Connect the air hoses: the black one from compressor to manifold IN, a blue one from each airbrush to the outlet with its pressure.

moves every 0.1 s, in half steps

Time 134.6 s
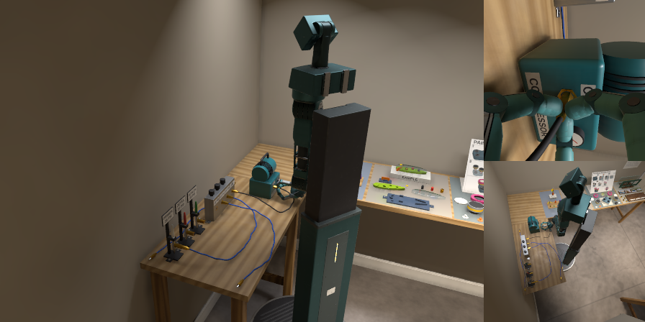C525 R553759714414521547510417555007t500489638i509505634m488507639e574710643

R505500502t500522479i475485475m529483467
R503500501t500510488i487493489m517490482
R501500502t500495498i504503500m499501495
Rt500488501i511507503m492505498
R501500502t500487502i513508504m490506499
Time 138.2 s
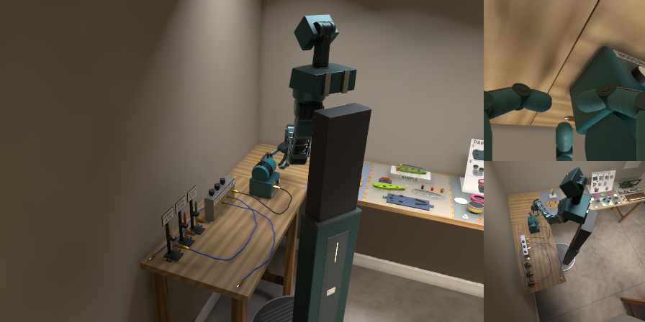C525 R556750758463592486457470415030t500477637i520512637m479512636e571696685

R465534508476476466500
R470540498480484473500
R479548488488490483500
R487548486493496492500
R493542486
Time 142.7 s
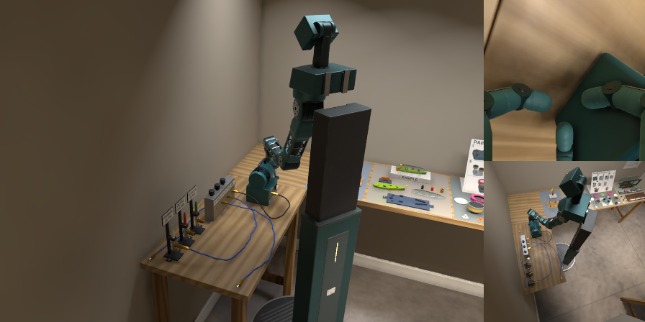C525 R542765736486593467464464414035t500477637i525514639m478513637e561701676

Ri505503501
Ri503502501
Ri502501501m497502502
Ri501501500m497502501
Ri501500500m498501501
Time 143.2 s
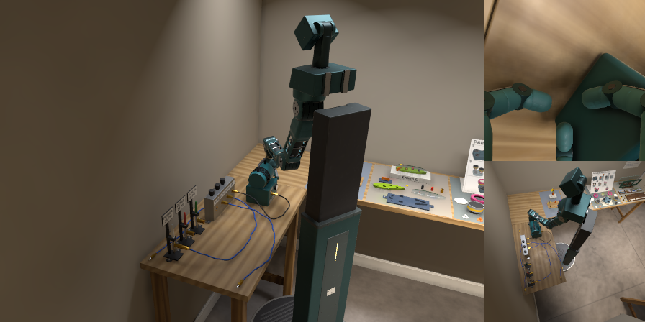C525 R542765735486593467464464414035t500477637i525514638m477513638e561701675

Ri499500500
Ri499499500m499501500
Ri498499500m499500500
Ri498499499m500500499
R499502498i497499499m501499499
R506502511
R510498524i498499499m502499500
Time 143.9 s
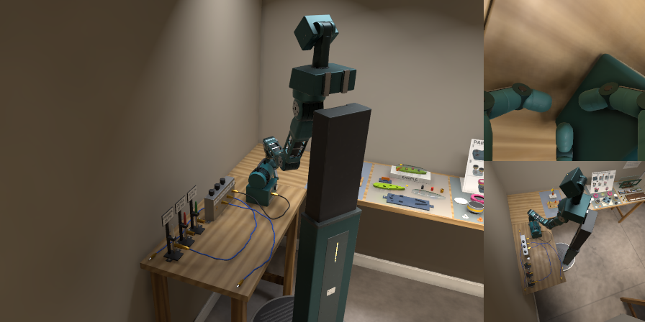C525 R542766735486593467464464414033t500477637i521512637m478513637e561701676

R513474531
R513448531503500501500
R514424527512500515500
R514414516522500533500
R513414506530500545500
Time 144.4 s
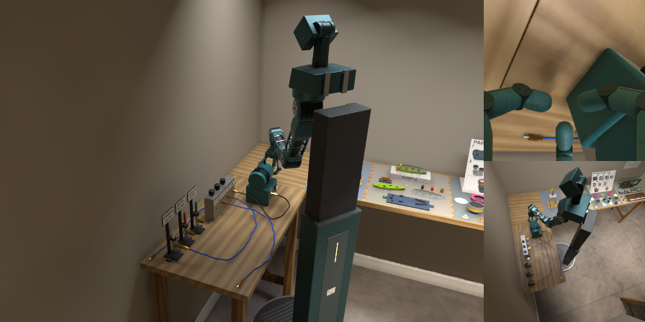C525 R545751743475594475468468411031t500477637i520512637m479512637e565701677

R511418502534500550500
R507424502534502554500
R501426504534504556500
R495422504532508557500
R490418501528514556500
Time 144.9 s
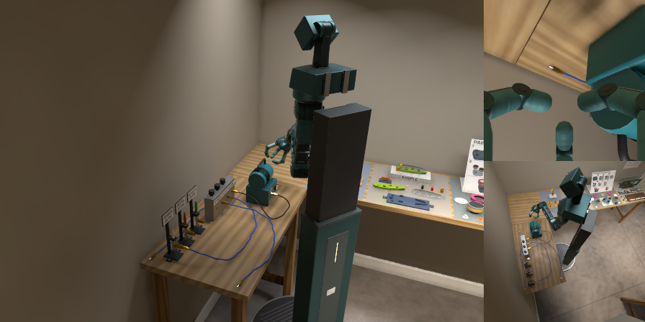C525 R545729745433574504476484404030t500477637i520512637m479512637e574706664

R479412495518524553500
R466412488509530545500
R459426478502534531500
R454444471496534518500
R454460465493534511500
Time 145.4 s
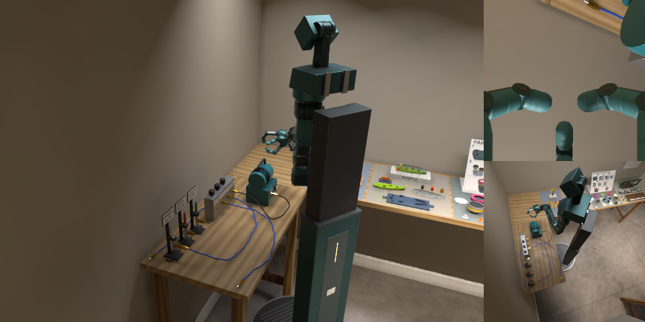C525 R536708741418547531456481412030t500477637i520512637m479512637e572709650

R455474461491534505500
R457484456492532503500
R459492455494530502500
R461498454494528500500
R462502452496526499500
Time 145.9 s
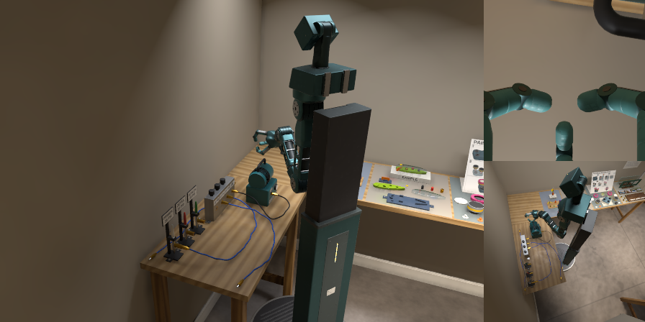C525 R525704730429548551433475430030t500477637i520512637m479512637e572710638

R463504447497526499500
R461508444497526499500
R461510437496524501500
R461512431497522503500
R462518420498520505500
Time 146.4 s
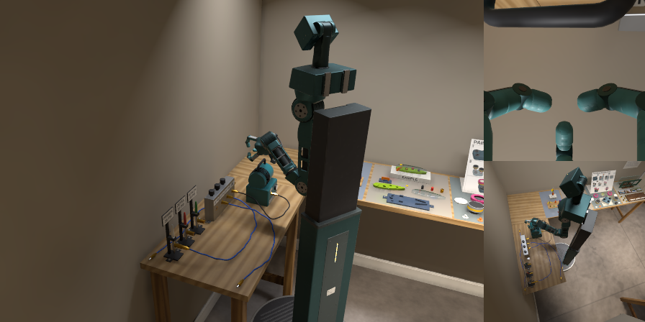C525 R515706714442549565419473448030t500477637i520512637m479512637e578710634

R461524412498516507500
R465528406498508511500
R469532403495502517500
R474538401490496520500
R479542402484490522500
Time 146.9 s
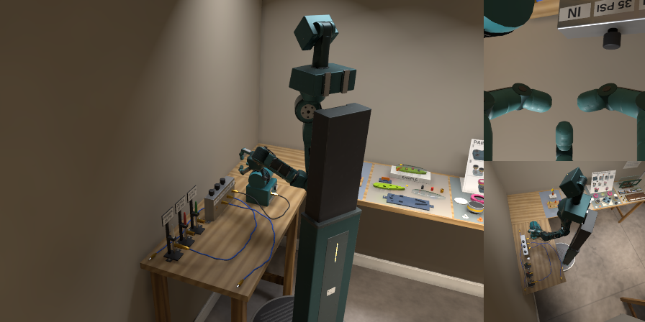C525 R506713689441544568419461455030t500477637i520512637m479512637e586709638

R483546402476482523500
R486546403470474523500
R492548403463470521500
R494548405456466519500
R496548404450466515500
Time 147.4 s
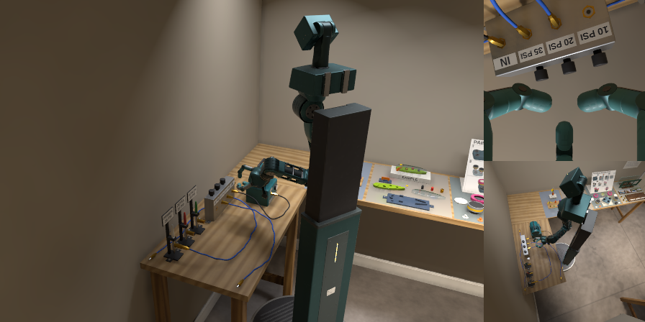C525 R503725663421545541440434455030t500477637i520512637m479512637e600705645

R498548401447466512500
R500546401445468506500
R499542399448470501500
R498540397450474496500
R498538397453476493500
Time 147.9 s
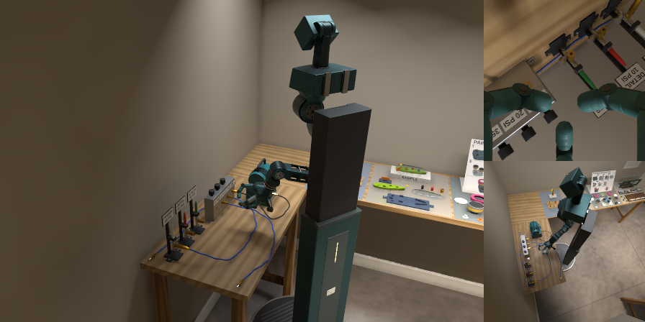C525 R503737636414550497452416477030t500477637i520512637m479512637e608702646

R496536398456480488500
R496534396458482483500
R495532394462486477500
R495530394468488475500
R495528394472490474500
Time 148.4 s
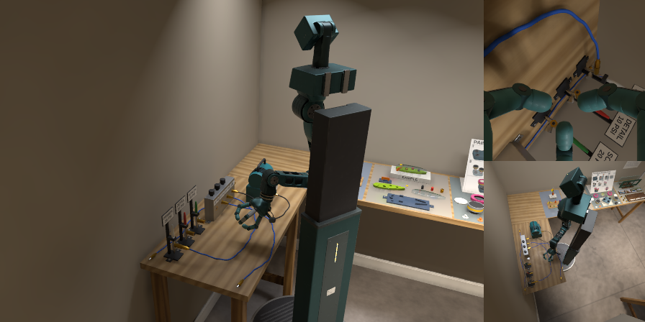C525 R503747608425558468440420498030t500477637i520512637m479512637e597706648

R496526391475490471500
R496526391479492469500
R496526391481496469500
R497526393484498467500
R497526393488498466500
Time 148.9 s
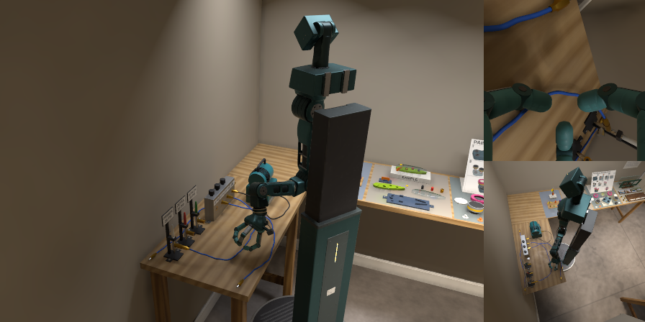C525 R503755579444569454420440508030t500477637i520512637m479512637e576710642

R497528393490498465500
R498530397491498467500
R499530405495500472500
R499528418496500476500
R498522439496500482500
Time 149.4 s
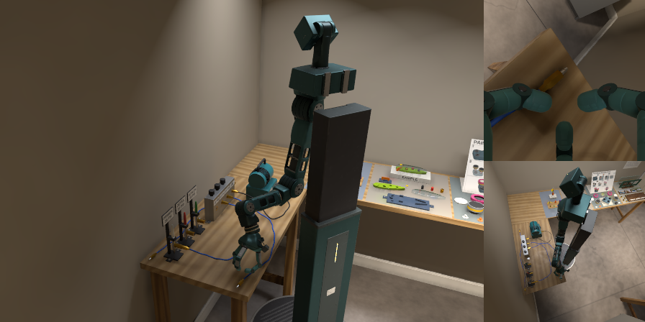C525 R503763553465579450407465510030t500477637i520512637m479512637e557708626

R500514462498500488500
R500506483498500494500
hold
hold
hold
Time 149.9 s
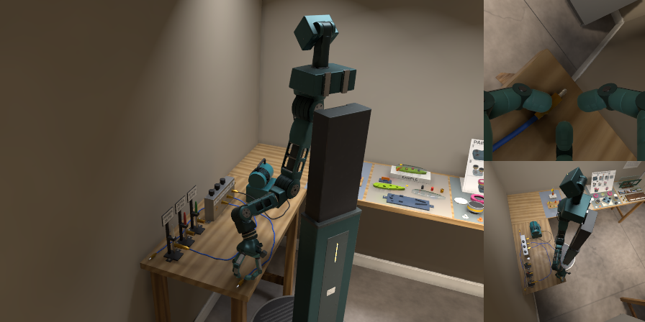C525 R503765548469580449405470510030t500477637i520512637m479512637e553706623

hold
R498514501
R496526501500502500500
R498526501
R499520503
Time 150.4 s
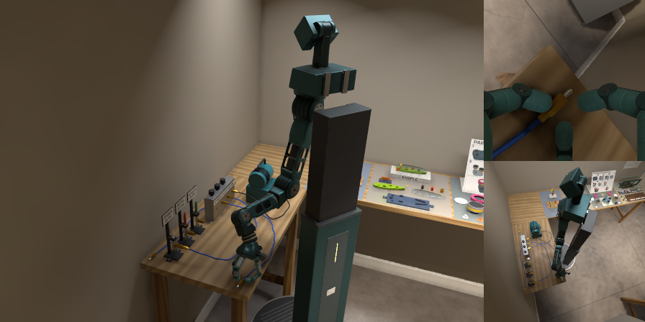C525 R503769548469580449405470511030t500477637i520512637m479512637e553706622

R500514500
R500508500
R500504500
hold
hold
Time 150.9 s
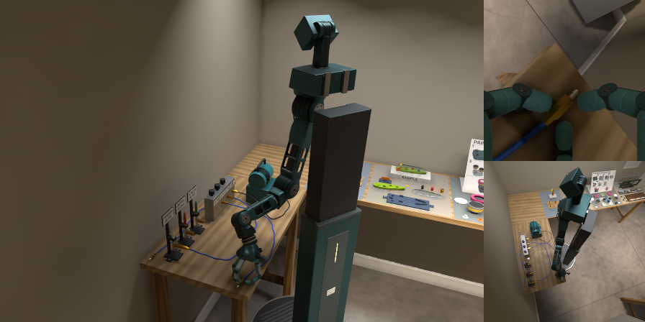C525 R503772548469580449405470511030t500477637i520512637m479512637e553706622

hold
R500502500t500504500i496497500m505497500
R500504500
R500504500t500504500i496497500m505497499
R500504500t500504500i496497500m505497499
R500504500i496497500m505497500
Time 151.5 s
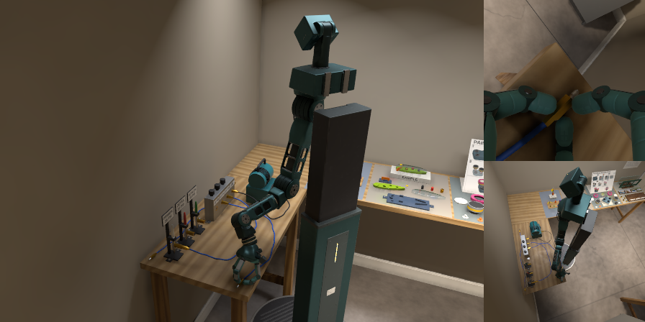C525 R503772548469580449405470511017t500483637i515508637m486508636e552706622

R500504500t500504500i496497500
R500504500t500499500i495497500m501500500
Ri495497500
Ri495497500
Rt500502499i498499498m502499498
Rt500504498i496498497m505497497
hold
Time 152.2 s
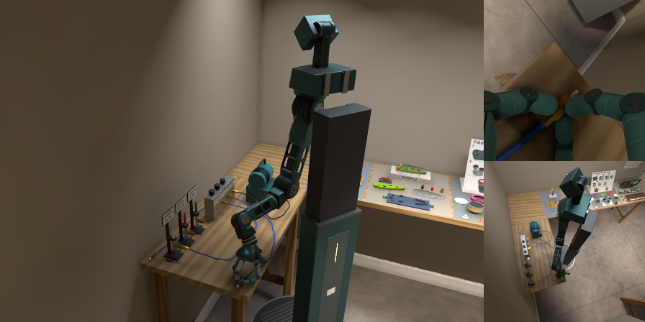C525 R503772548468580449405470511011t500483636i508505635m487507636e552706622

Rt500504498i496498498m506497497
Ri497498498m506496496
Rt500505497m507496495
Rt500506496i497498498m508495494
R502502499
R502492499t500507496i497498499m509494493
R502480499
R501468502i499500501m509494493
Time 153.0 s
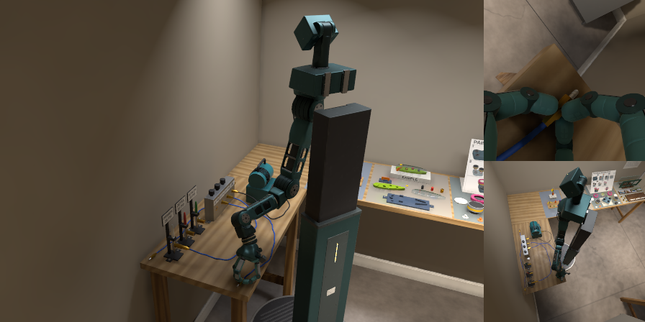C525 R503770548469580449405470511008t500484637i505503633m488507637e553706622

R498458505498504501500
R491444516496512506500t500507495m509494492
R484432527491520511500i500500502m509494492
R478424539488528515500m510493491
R473420552487534517500t500508494i499500501m511492491
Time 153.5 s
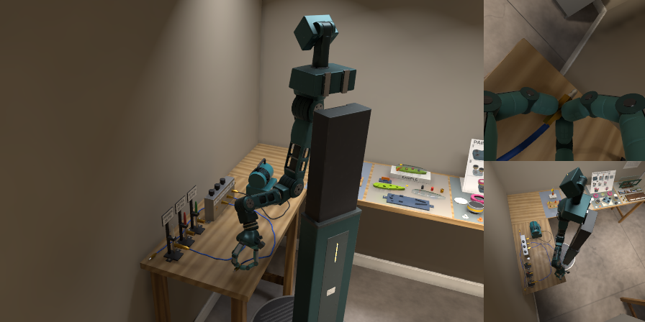C525 R499754553456575450410465526008t500484637i506503634m488507637e559708629

R470424561486540520500t500509493i498499499m512492489
R469430568486544520500i497499499m512491489
R470442574489546517500m512491489
R470452578490546514500i498499500m512491488
R472468584491548511500m512491488
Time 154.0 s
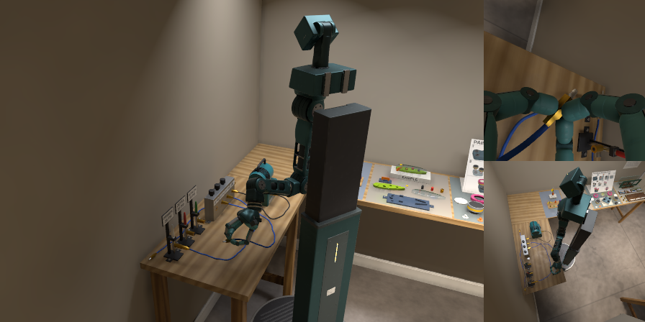C525 R490736573428561466434457562008t500484637i505503634m488507637e573710640

R473482588493550509500m512491488
R477498593495550504500t500510492i498499501m512491488
R480514594496548501500m512490488
R482530595497548499500i499500501m512490488
R483542593497546497500m512490488
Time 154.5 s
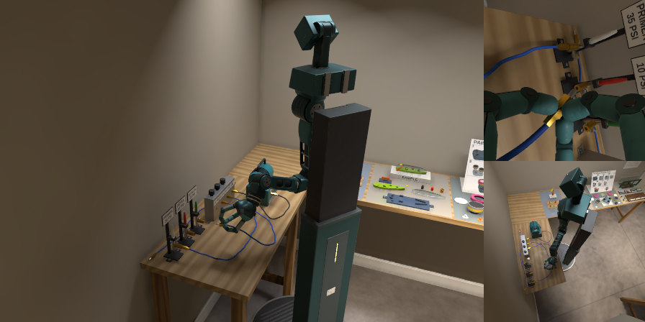C525 R484737598418558498469460586008t500484637i506503634m488507637e583709645

R483550591498542494500m512490488
R483558586500538494500m512490488
R482562582499536492500m512490488
R479562575499532492500m512490488
R474552560500524494500m512490487
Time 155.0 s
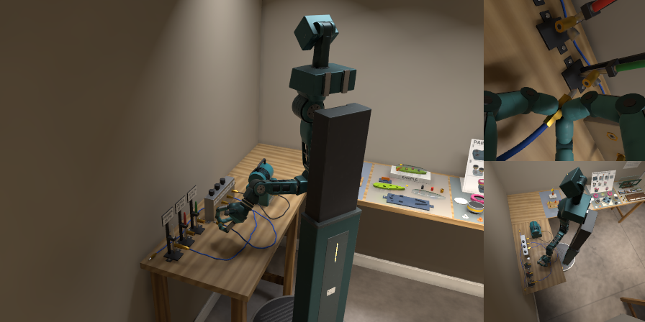C525 R479753622426563525499462593008t500484637i506503634m488507637e585709643

R471538544501516496500m512490487
R471522527m512490487
R474508515m512490487
R484502508t500507494i501501502m509492491
Rm509492491
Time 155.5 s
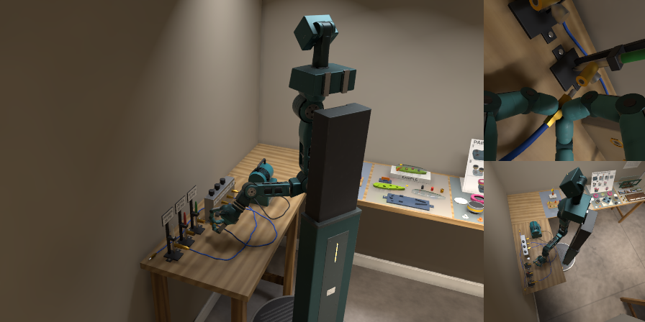C525 R472758629429564530504462592008t500484636i506504635m488507637e579710640

Rm509492490
Rm509492490
R500500500499500498500i500500501m509492490
R496500501499502496500m509492491
R491498503498504494500m509492491
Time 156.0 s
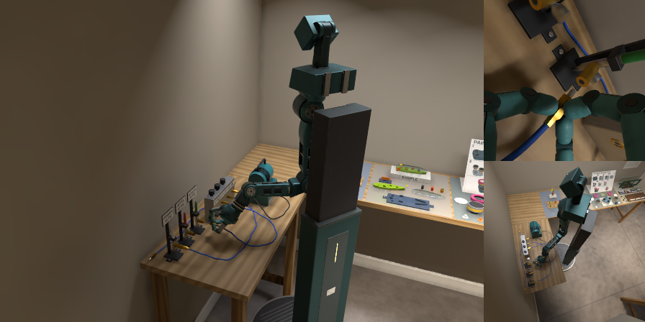C525 R472758629430565530504462592009t500484636i507504635m488507636e578710640

R486500507498504494500m509492491
R484500508499504496500m509492491
R486500507m509492491
R485498505m509492491
R487500506m509492491
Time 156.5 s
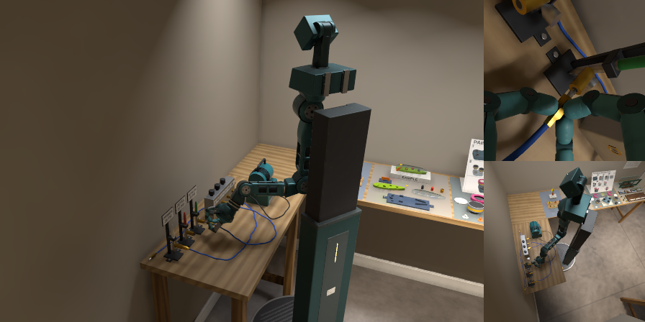C525 R468759631433567531506463593009t500484636i507504635m488507636e573710639

R489500506m509492491
R492498503m509492491
Rm509492491
Rm509492491
Rm509492491
Rt500509493i497499499m511490489
R498500501t500514489i490494493m517487482
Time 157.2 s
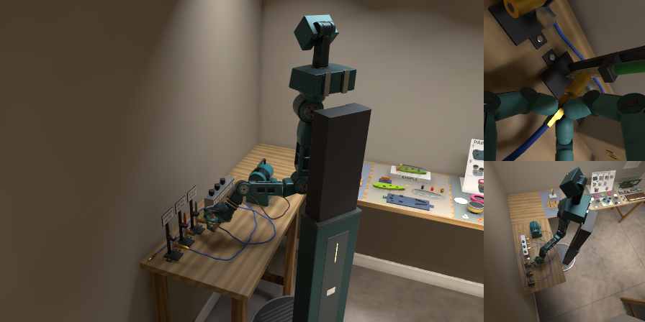C525 R467758632433567531506463593009t500484636i507504635m488507636e572710639

R496500501t500519485i484491487m522484476
R494500502t500519484m522484475
R492500503i487493490m523484474
R489498504t500520482i489494494m524483471
R486498507t499522479i491495498m526482467
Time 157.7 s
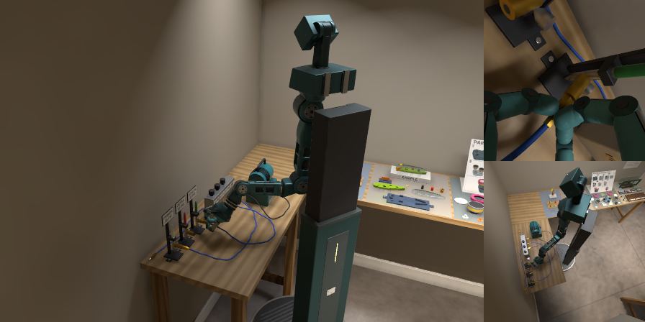C525 R465759632433568531506463593006t500485636i496498624m488507637e570710639

R482498508t499523477i498499506m528481462
R475496509t499524475i501501509m528480459
R472494510t499524475i503502511m528480459
R469494513t500522480i491495492m529483467
R465494514
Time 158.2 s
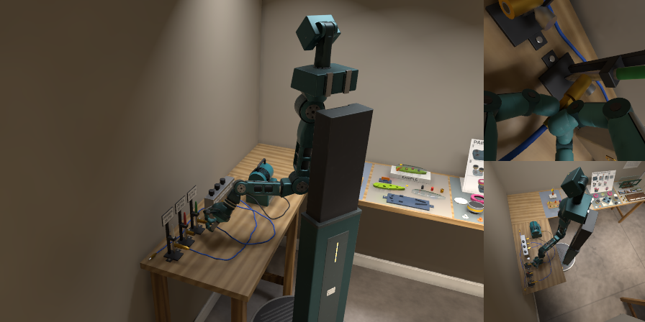C525 R465759633435569530504464593008t500485636i493496622m488507637e568710639

hold
R469494513i498499502
Ri501501506
Rt500525480i498499505m532481466
hold
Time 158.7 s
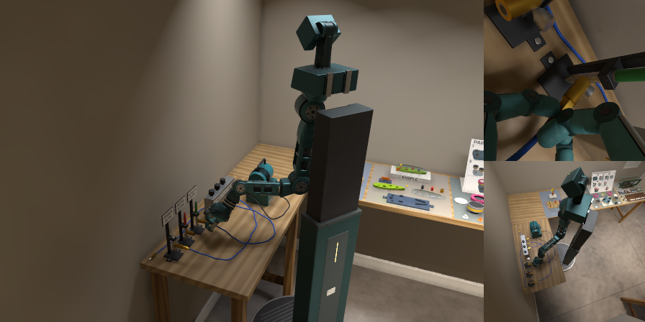C525 R464759633435569530504464593014t500486635i485491615m488507636e567710639

R470494512
R478496510502500506500t500526478i498499503m533481464
R487496505
R496496501t500527477i498499501m533481462
R502498499
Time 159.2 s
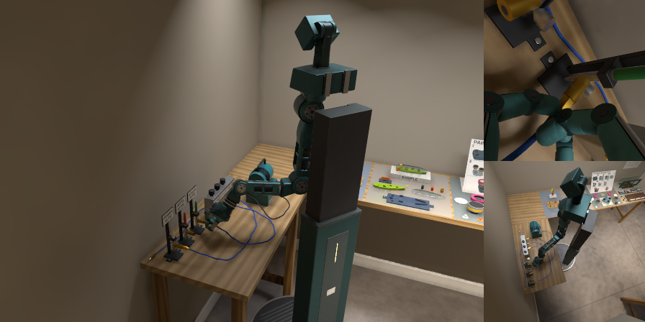C525 R465759632434569530505464593014t500486638i484491618m488507639e569710639

R504498499t500528474i497498498m534480459
R506500498
Rt500526477i499499500m532481464
Rt500524480i501501503m530483469
Rt500526477i499499500m532481464
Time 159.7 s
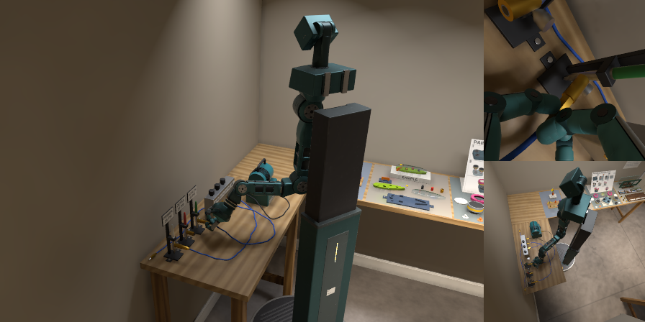C525 R465758632433568531505463593014t500487640i484491619m488507640e570710639

Rt500528473i496498496m534480458
Rt500529471i495497494m535480455
R506502498
R508502497i495497495m535480456
R509502497
hold
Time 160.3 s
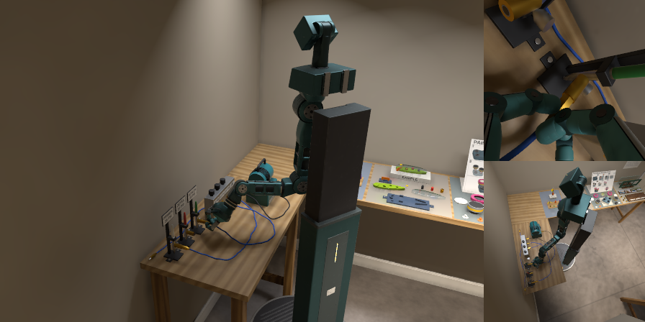C525 R465758632433568531505463593014t500487640i483490620m489507641e571710639

hold
R506502498t500527474i499499497m533481460
R500502500t500515486i513508508m519489478
R496502501t500497494i529517515m499500492
R494502502t500490497i532518516m491505496
Rt500489499i533519515m491505497
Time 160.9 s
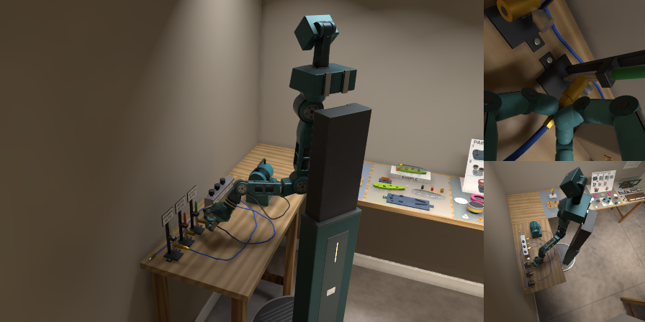C525 R465758632433568531505463593009t500483636i505503631m486508636e570710639

Rt500492501m491505500
Rt500498500i507504502m497502500
R502496499i499500500
R509488497t500501500m501499501
R519478493t500501500
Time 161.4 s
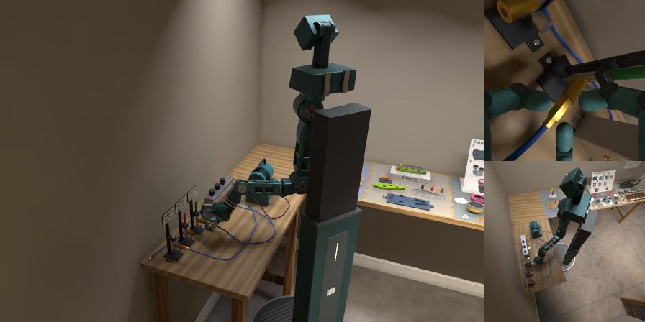C525 R465757632433568531505463593032t500476637i521512637m479512636e570710639

R528462495502498499500
R533448503510492499500
R537444534524480496500
R539454565538470493500
R534464581544464491500
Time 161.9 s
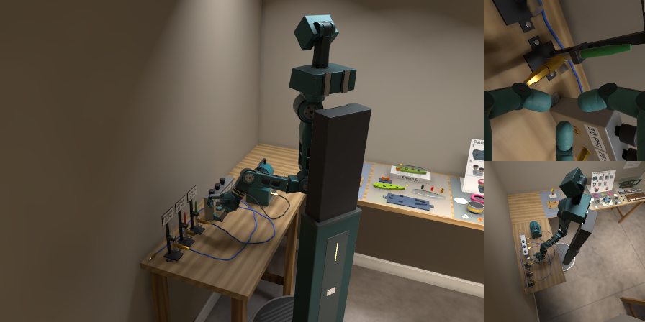C525 R474745638430564532492449585031t500477637i521512637m480512637e578710639

R529472583543464489500
R524476583541466490500
R523478579538468489500
R525480578537468489500
R523480579535470490500
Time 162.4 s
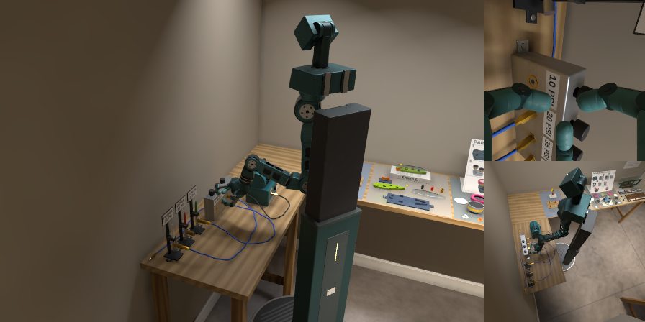C525 R481738660425559531463425554030t500477637i521512637m480512637e579710637

R523478579537472489500
R522474581538474489500
R522472588542476488500
R518470595547478488500
R509468600551484489500
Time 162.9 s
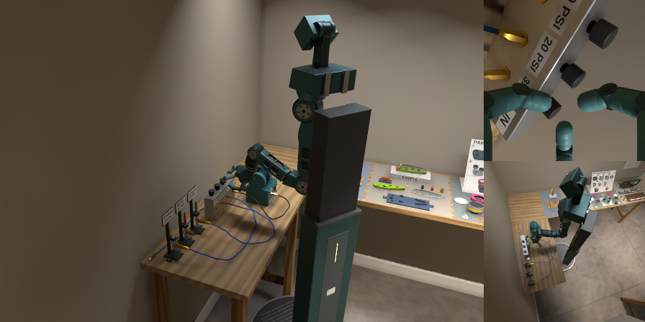C525 R487731682423555533446417513030t500477637i521512637m480512637e576710637

R498472604556490489500
R481482604554492492500
R465492601549492494500
R454502599542488494500
R451512597535482490500
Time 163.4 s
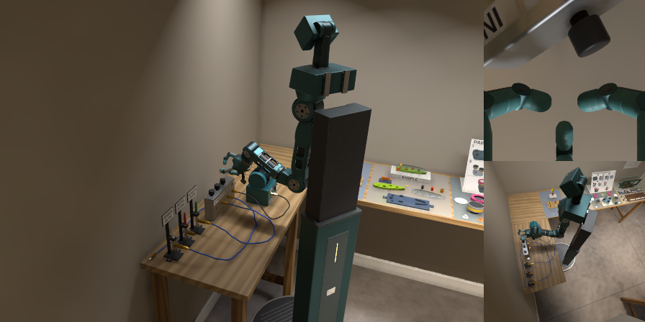C525 R482727710423543547441425471030t500477637i521512637m480512637e567710642

R461522594529472486500
R473526586523466480500
R489528572517462475500
R501528559512462473500
R513530549511462471500
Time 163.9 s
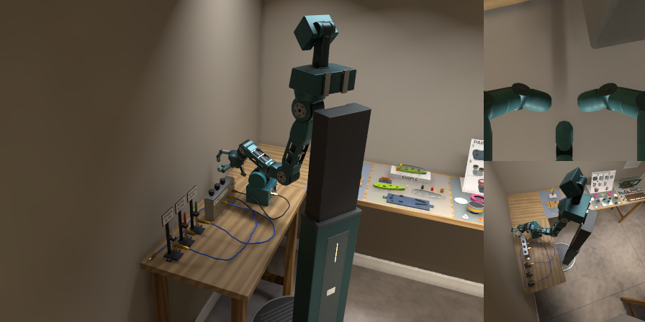C525 R476734730419551530443445440030t500477637i521512637m480512637e557707655

R517532543510460467500
R520538540510460461500
R521544537510458454500
R524548532509458452500
R524548528511460452500
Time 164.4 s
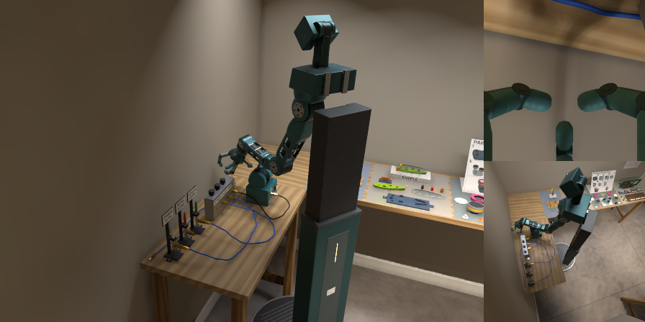C525 R482746740436577507455470416030t500477637i521512637m480512637e550702668

R523548524510460450500
R522548522510458450500
R524548521511458452500
R525550517511460452500
R524546515510460454500
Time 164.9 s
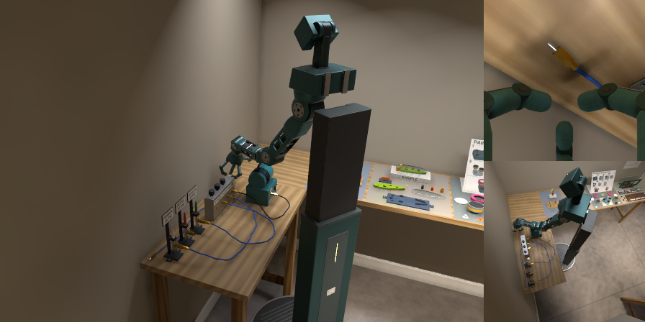C525 R489760746476597498483494402030t500477637i521512637m480512637e541694678

R522542514508464461500
R516530509507474472500
R510518505504484482500
R504508501501492491500
hold
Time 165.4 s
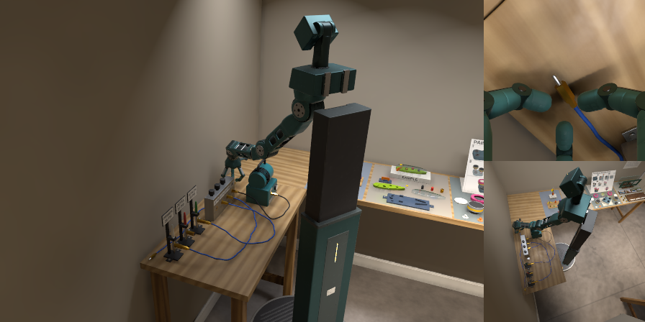C525 R494767748499600500504500400030t500477637i521512637m480512637e535688683

hold
hold
R500516500
R501530502
R501532502
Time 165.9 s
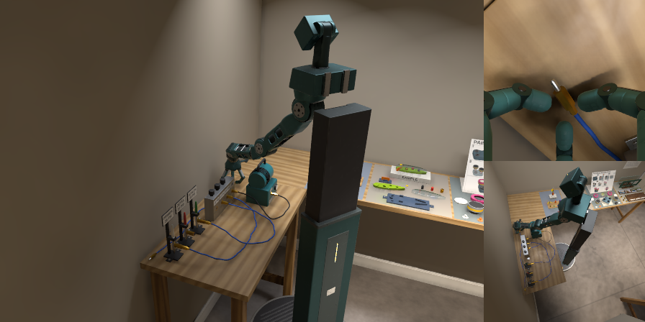C525 R494771748499600500504500400030t500477637i521512637m480512637e534687684

R499524503
R500516500
R500508500
hold
hold
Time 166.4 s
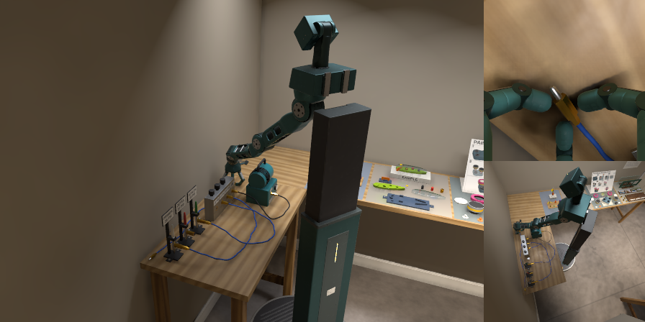C525 R494774748499600500504500400030t500477637i521512637m480512637e531682687

hold
R500502500t500505500i495497500m505497500
hold
R500502500t500504500i495497500m505497500
Rt500504500i495497500m505497500
Rt500499499i499500499m501500499
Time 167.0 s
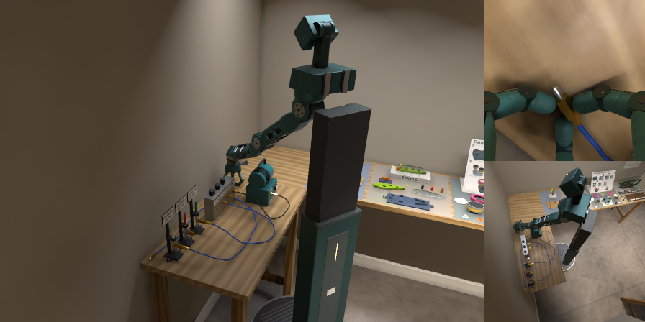C525 R494774748499600500504500400019t500482637i516509637m485509637e531681688

Rt500504496i492495494m508496494
Rt500510492i484491487m515492487
Rt500513491i480489483m518489484
hold
Rt500508494i481489486m515491487
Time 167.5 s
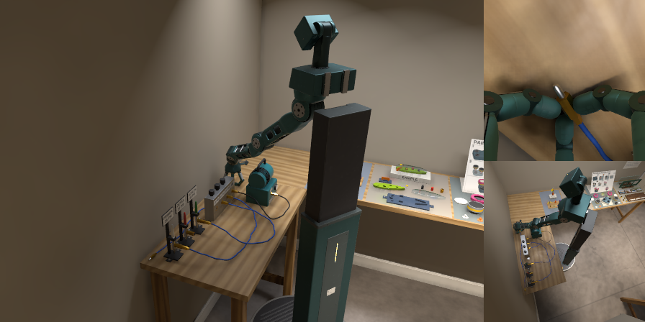C525 R494774748499600500504500400013t500487633i517510635m489506634e531681688

Rt500504497i484491490m510494491
hold
Rm509495492
hold
hold
R500496500
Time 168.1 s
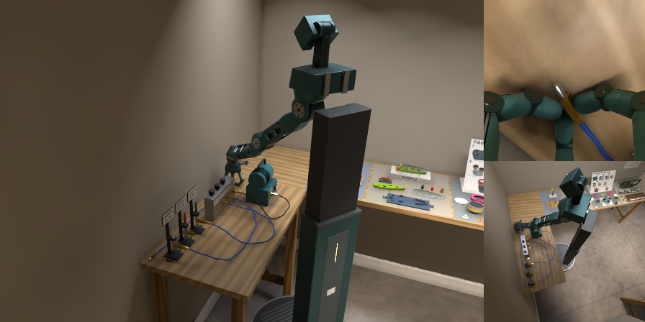C525 R494774748499600500504500400012t500488633i517510636m490506634e531681688

R501490502
R501480502502500499500
R500468500
R496450495499500503500
R491434493498502507500
